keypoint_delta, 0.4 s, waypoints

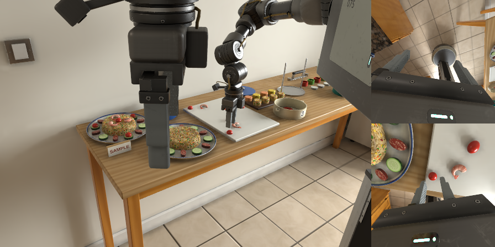R 187 542 1047, 0 100 0, 50 0 86, 34. L -22 163 301, 0 100 0, 5 0 100, 110. Camera 604, 0 46 89, 100 -1 0

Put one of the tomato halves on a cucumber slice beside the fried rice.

R499537501500499503496500495 L500500500
